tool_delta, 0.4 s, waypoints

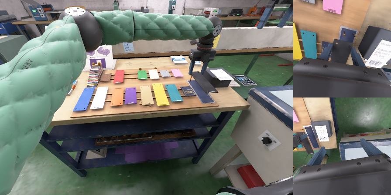R 562 92 607, 0 100 0, 97 0 24, 110. L 271 307 568, -1 100 0, 100 1 10, 57. Camera 400, 0 65 76, 100 1 0

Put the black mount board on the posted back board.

R500500500500500500500 L489518505500500500497
